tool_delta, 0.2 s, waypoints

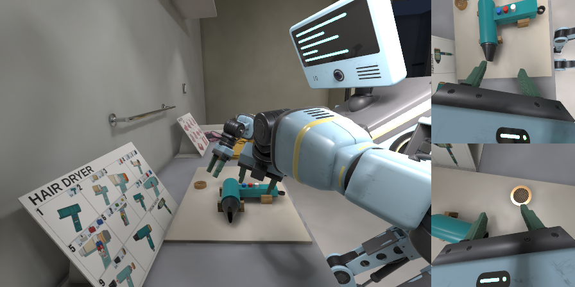R -31 334 870, -49 84 -24, -34 7 94, 72. L 96 253 553, -11 84 53, 89 32 -32, 68. Base. Camera 424, -1 23 97, 100 5 0

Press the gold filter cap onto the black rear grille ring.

R514535532501514491500 L474518469480474501500 B500500500
